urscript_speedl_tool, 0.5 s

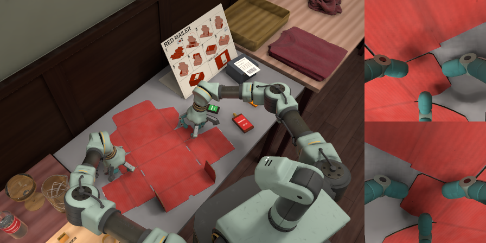R 39 1168 806, -19 97 -11, -83 -22 -52, 44, tips 0 -30 133, 26 15 133, -26 15 133. L -248 1168 625, 19 97 12, -83 22 -52, 44, tips 0 30 133, 26 -15 132, -26 -15 132. Base. Camera 1185, 0 81 59, 100 0 0

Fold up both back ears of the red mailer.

speedl(in_tool([0.000, 0.016, 0.017, 0.00, 0.00, 0.00]), a=5) # right
rq_move(176) # right
set_thumb([0.000, 0.000, 0.000]) # right
set_index([0.000, 0.000, 0.000]) # right
set_middle([0.000, 0.000, 0.000]) # right
speedl(in_tool([0.001, -0.018, 0.016, 0.00, 0.00, 0.00]), a=5) # left
rq_move(176) # left
set_thumb([0.000, 0.000, 0.000]) # left
set_index([0.000, 0.000, 0.000]) # left
set_middle([0.000, 0.000, 0.000]) # left
set_base([0.000, 0.000, 0.000])
